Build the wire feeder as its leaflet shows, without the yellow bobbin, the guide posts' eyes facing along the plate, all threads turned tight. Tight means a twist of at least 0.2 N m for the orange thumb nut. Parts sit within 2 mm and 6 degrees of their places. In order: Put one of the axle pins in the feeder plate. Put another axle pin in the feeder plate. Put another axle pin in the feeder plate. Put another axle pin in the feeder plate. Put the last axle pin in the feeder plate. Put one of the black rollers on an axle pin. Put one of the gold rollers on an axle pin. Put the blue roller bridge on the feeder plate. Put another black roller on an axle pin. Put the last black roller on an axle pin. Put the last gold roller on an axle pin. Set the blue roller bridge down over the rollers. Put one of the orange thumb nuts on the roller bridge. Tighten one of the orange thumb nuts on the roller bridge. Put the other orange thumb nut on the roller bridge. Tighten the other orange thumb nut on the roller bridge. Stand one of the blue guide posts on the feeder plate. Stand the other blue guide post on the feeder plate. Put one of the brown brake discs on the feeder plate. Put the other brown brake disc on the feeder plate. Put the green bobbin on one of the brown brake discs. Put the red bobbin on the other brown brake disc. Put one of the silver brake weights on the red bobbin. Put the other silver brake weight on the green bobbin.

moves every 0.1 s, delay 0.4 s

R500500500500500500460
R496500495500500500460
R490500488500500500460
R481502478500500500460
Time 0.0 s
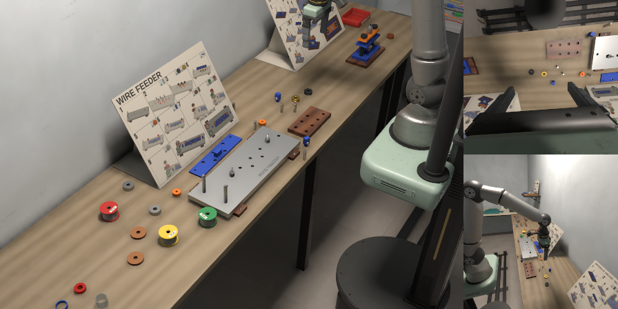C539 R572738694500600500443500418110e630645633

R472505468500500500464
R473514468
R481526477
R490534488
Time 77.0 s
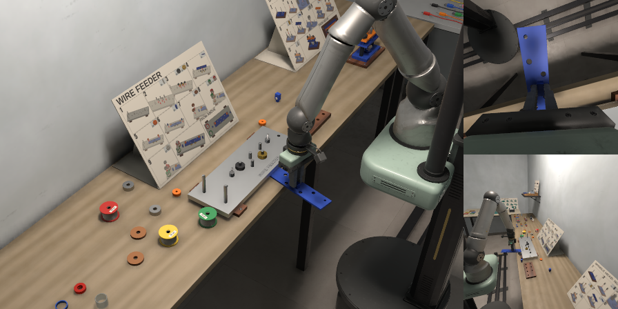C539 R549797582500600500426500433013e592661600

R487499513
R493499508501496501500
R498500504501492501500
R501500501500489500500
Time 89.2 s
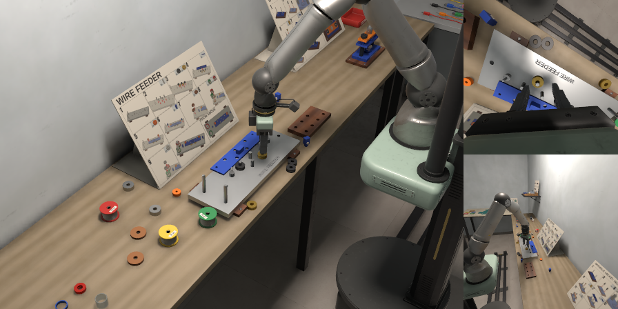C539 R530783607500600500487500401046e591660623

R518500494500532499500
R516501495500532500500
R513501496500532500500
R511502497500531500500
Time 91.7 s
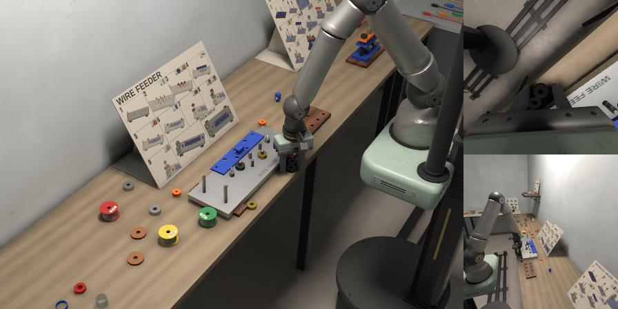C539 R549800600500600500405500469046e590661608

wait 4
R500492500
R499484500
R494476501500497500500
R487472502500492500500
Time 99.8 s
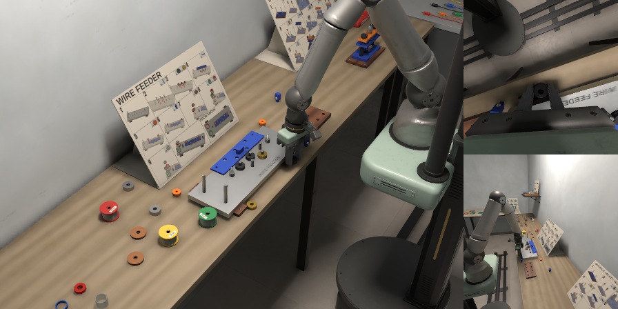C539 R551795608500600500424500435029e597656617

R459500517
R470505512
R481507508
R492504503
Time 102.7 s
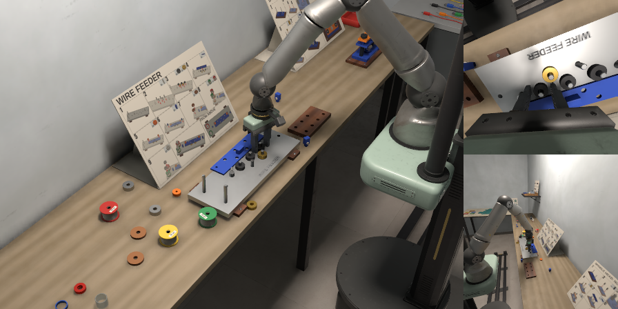C539 R526793618500600500424500435040e584665622

R499481491500499500506
R497476478500496500500
R495480465500492500500
R494490456500488500500e499500489
R494498452500486500500e493505487
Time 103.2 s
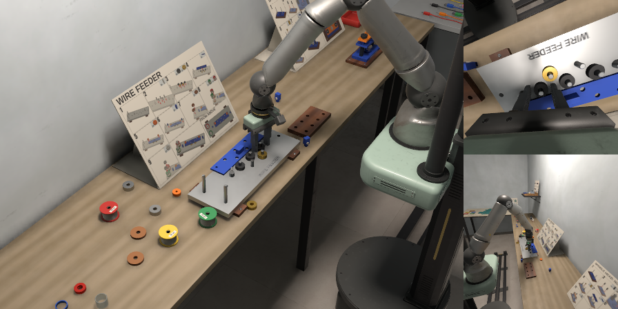C539 R526790618500600500424500435043e587663622

R494500451500486500500
R495500450500487500500
R494500450499487500500
R494501451499487500500
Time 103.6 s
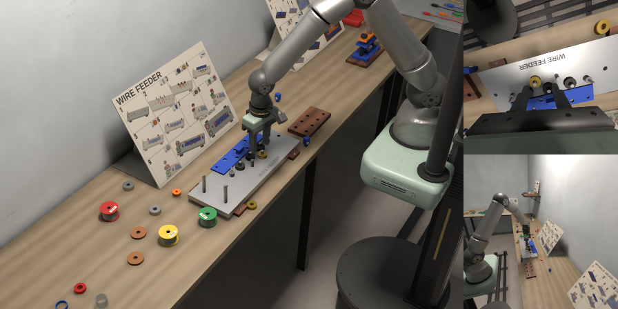C539 R524783602500600500434500425046e587662616

R494501452500486500500
R495504457500487500500
R496510464500491500500
R497515476500495500500
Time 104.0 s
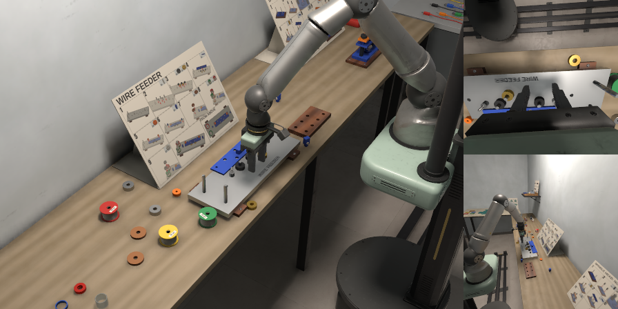C539 R521783580500600500450500413046e583666607

R498517488
R499513497
R500506500
hold
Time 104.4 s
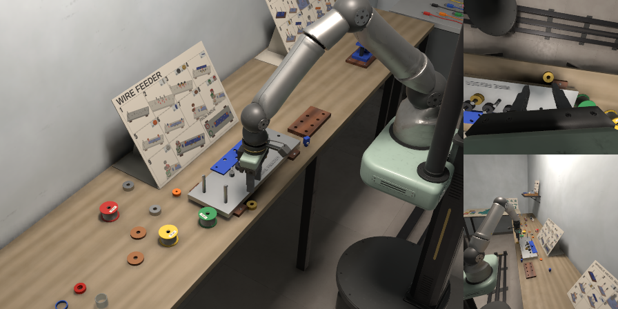C539 R519786562500600500465500406046e578672600

R500500500
hold
R500504499
R500511499
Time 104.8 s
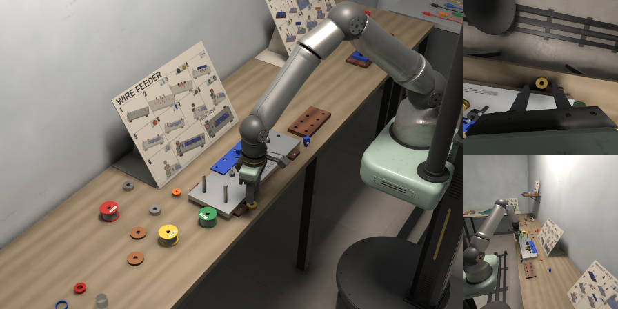C539 R519790560500600500466500406046e577674599

R500517499
R500521499
R500518499
R500510500
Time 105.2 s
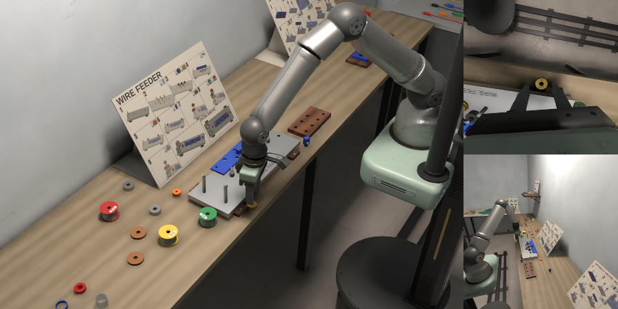C539 R519793560500600500466500406046e576676598

R500504500
R500501500
hold
R500499500500500500460
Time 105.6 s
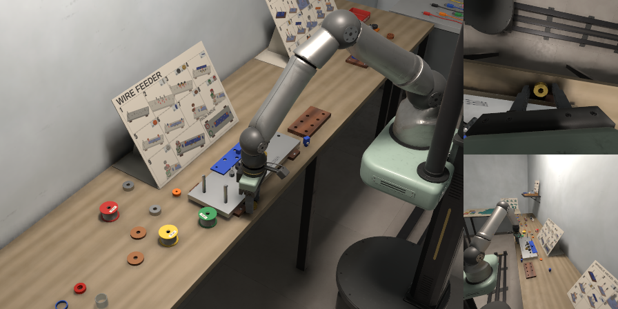C539 R519800560500600500466500406046e573679597

R500500500500500500460
R500500500500500500468
hold
hold
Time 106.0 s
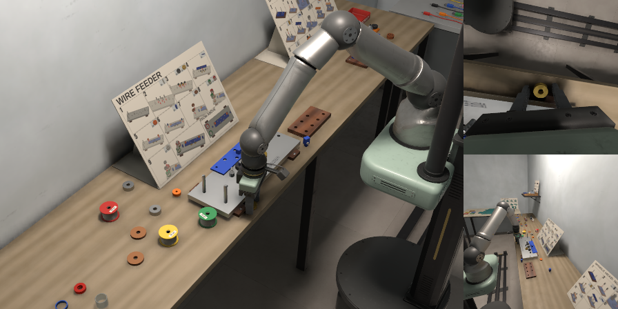C539 R519800560500600500466500406032e573679597

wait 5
R500492500
R500482501
R500470506
R500463514
R501470528500505500500
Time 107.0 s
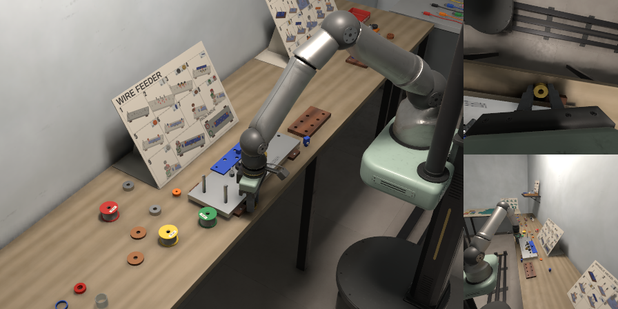C539 R519799560500600500466500406028e574679597

R501483542500510500500
R501493549500511500500
R501498549500511500500
R501501547500511500500
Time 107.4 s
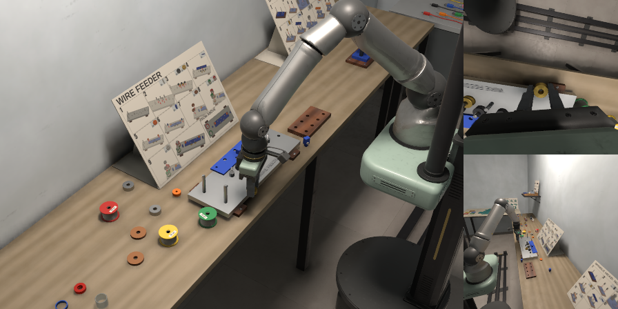C539 R519785567500600500463500407028e580670602

R501502542500510500500
R501504531500507499500
R500506519
R500505509501500500500
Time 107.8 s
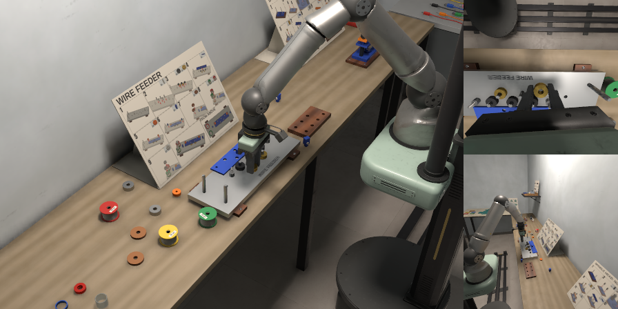C539 R519784588500600500448500415028e584666612

hold
hold
hold
hold
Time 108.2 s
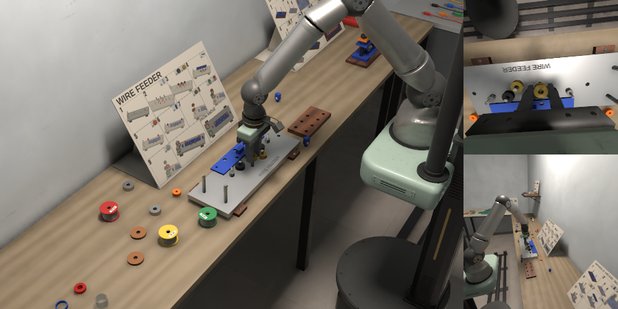C539 R520786597500600500443500418028e584665615

R500502500
R500504500
R500505500
R500505500
R500506500
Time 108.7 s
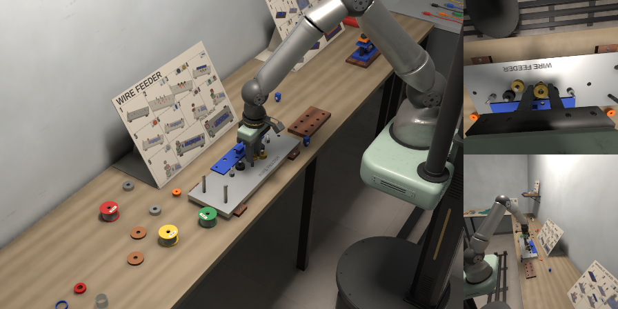C539 R520786597500600500443500418028e583666615

R500506500
R500505499
R500505500
R500506500
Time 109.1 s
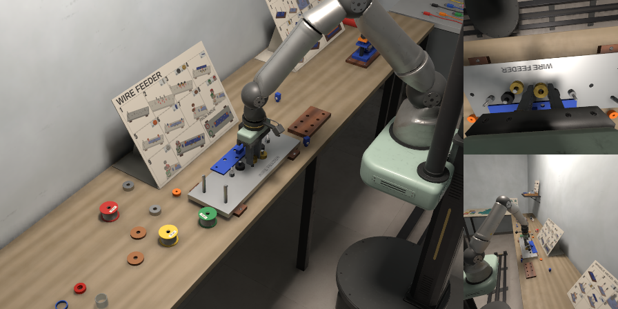C539 R520789597500600500443500418028e582667615

R500506500499500500500
R500505500
R500504500
hold
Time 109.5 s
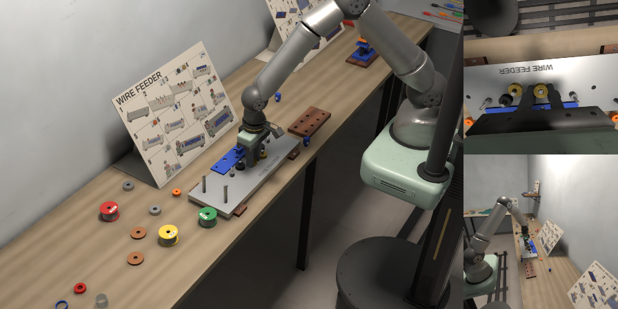C539 R520791597500600500443500418028e581668615

R500501500
hold
hold
R500500500500500500512
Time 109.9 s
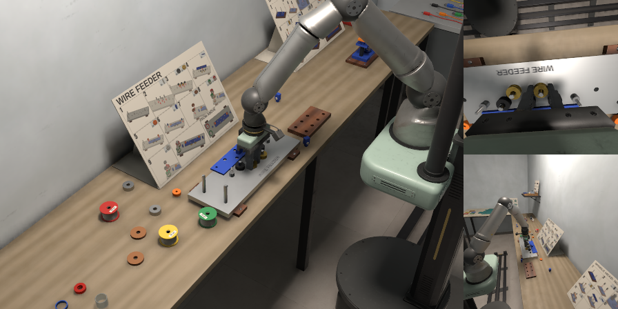C539 R520793597500600500443500418028e580669615

hold
hold
hold
R500499500
R500493500
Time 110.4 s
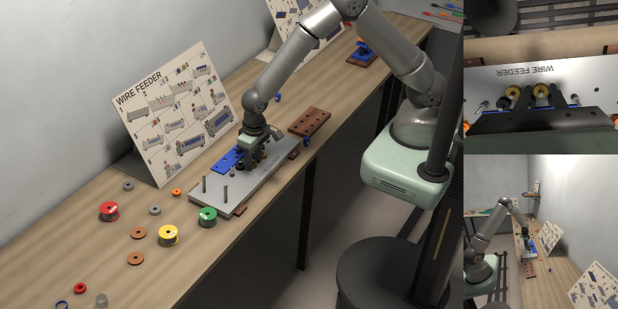C539 R520793597500600500443500418040e580669615

R499486502500500500504
R494478510
R488474519
R481481527
R479492531
R483499526
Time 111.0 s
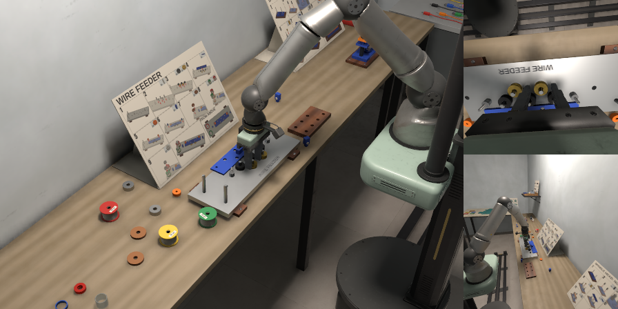C539 R519789598500600500443500418044e583666616

R489500517
R494500507
hold
R500500500
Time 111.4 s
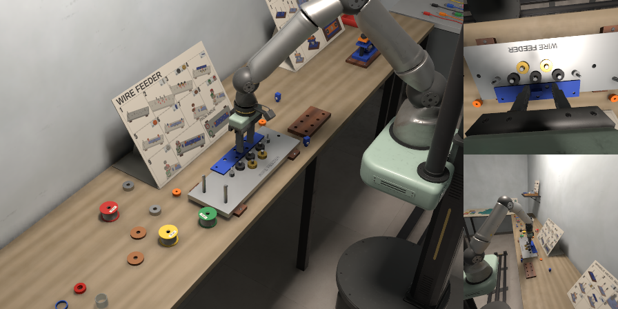C539 R512782610500600499443500418044e582667622

hold
R500501500
R501506500
R501511500
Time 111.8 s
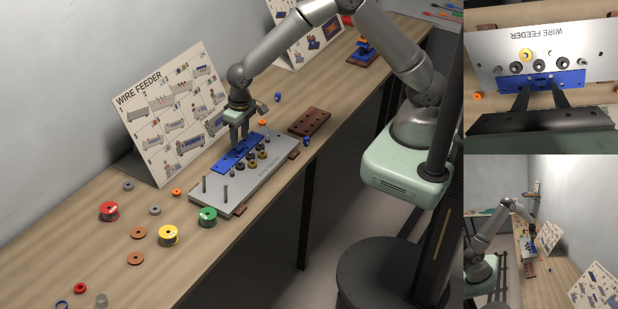C539 R510782613500600499443500418044e581668623

R500516500
R500517500
R500513500e494506503
R500506500e497503503
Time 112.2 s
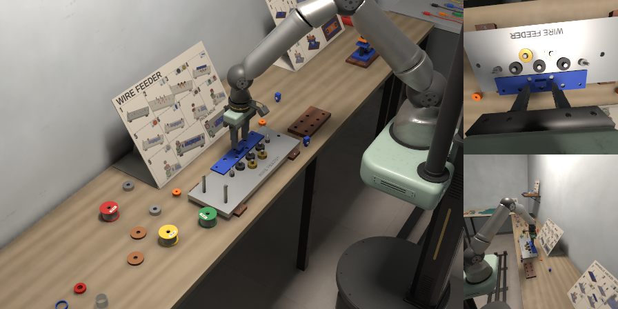C539 R510785613500600500443500418044e580669623

Re499501501
hold
R500500500500500500460
R500500500500500500460
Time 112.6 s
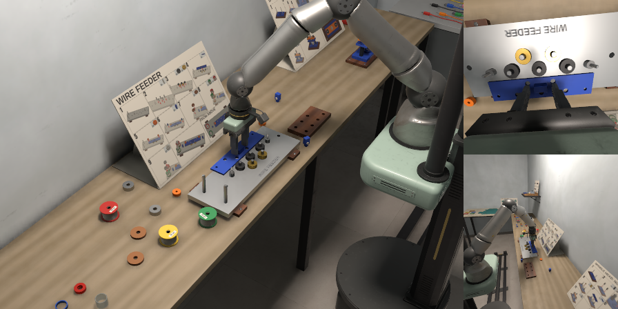C539 R510790613500600500443500418044e577672624

R500500500500500500463
hold
hold
hold
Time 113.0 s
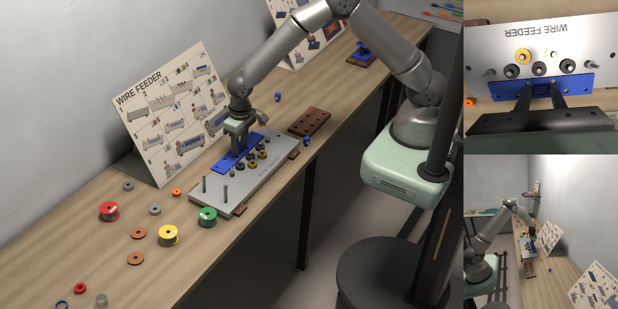C539 R510790613500600500443500418027e577672624

R500494500
R501486499
R505476496
R511471493
R521480486
R527493481
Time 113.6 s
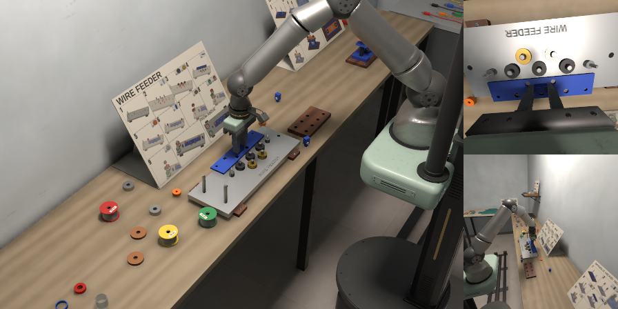C539 R510787613500600500443500418027e579670624

R522502484
R513506491
R505505497
hold
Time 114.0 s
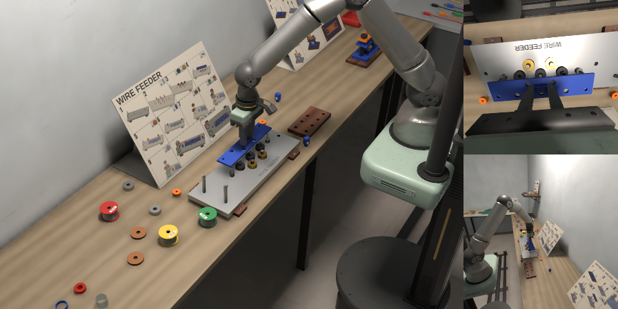C539 R518779607500600500443499418027e587663621

hold
hold
R500501500
R500503500
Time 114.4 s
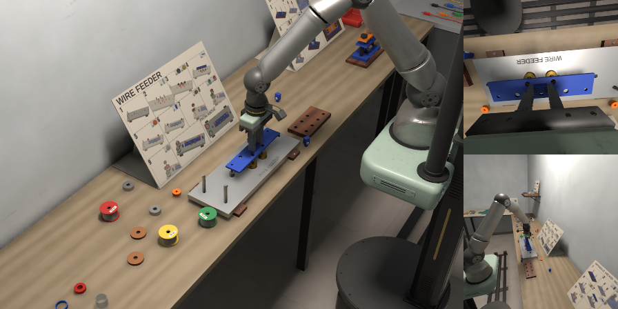C539 R522781605500600500443500418027e588662620

R500505500
R500506499
R500506500
R500505500
R500505500
R500505500
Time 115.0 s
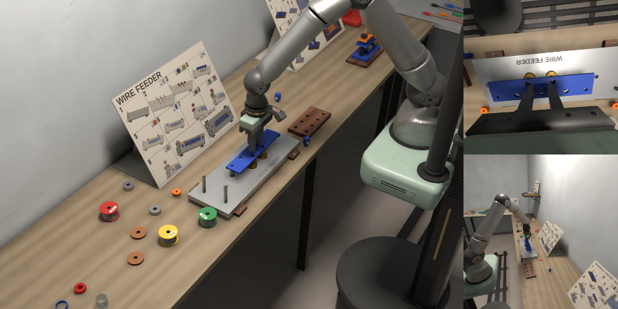C539 R522782605500600500443500418027e587663619

R500506500
R500505500
R500504500
hold
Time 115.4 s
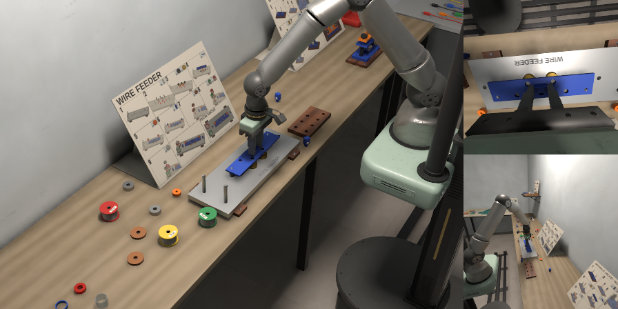C539 R521785605500600500443500418027e585664619

hold
R500501500500501500511
hold
R500501500500500500500
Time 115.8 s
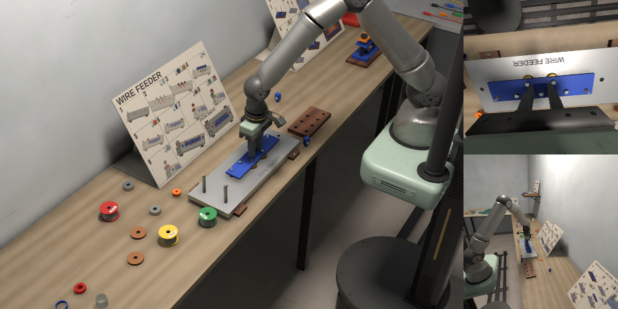C539 R521787605500600500443500418027e584665619

hold
R501498501
R501491503
R501483508500500500504
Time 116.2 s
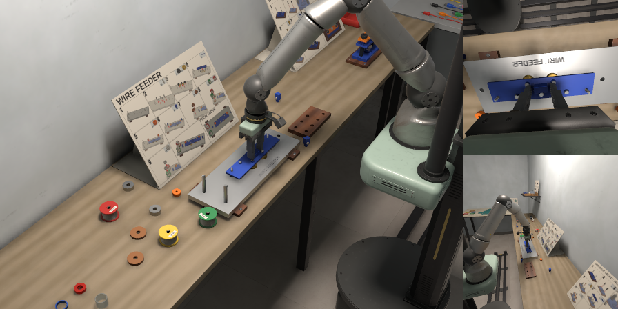C539 R521787605500600500443500418038e584665619

R503483525
R506488543
R507494554
R507498555
R507500555
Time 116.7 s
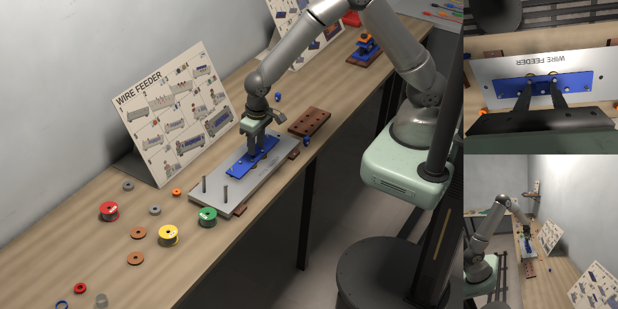C539 R522782607500600500443500418042e588662622

R507500555
R507501554
R507504551
R506512542
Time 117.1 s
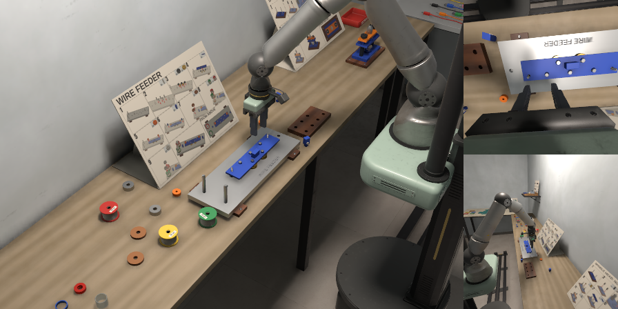C539 R525780631500600500443499418042e593660632

R504520531
R502523517
R501520507
R501512501
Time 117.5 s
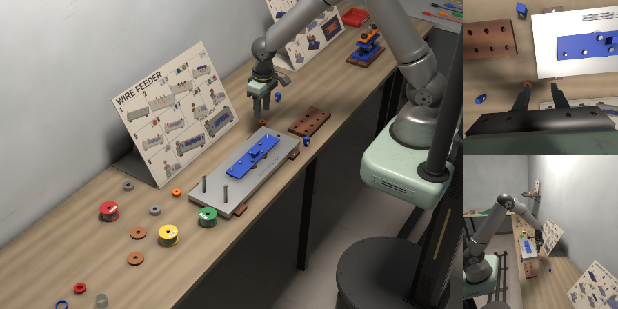C539 R529781653500600499443499418042e594662642

R500504500
hold
hold
R500507499
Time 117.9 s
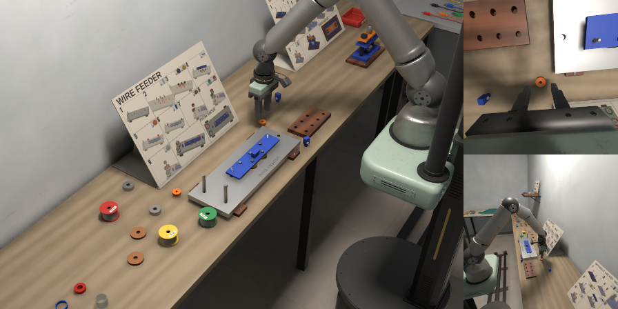C539 R530790660500600500443500418042e590666645

R500514500
R499519500
R500519500
R500513500
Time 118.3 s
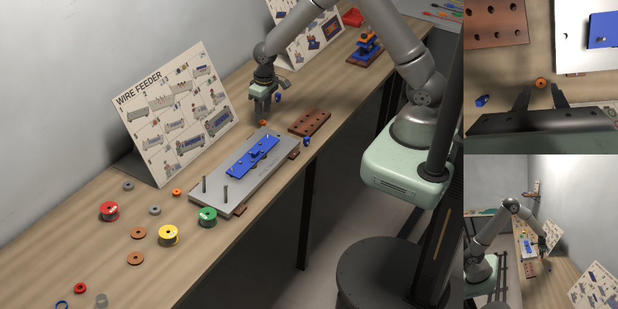C539 R530792660500600500443500418042e589666645

R500506500
hold
hold
R500500501500499500460
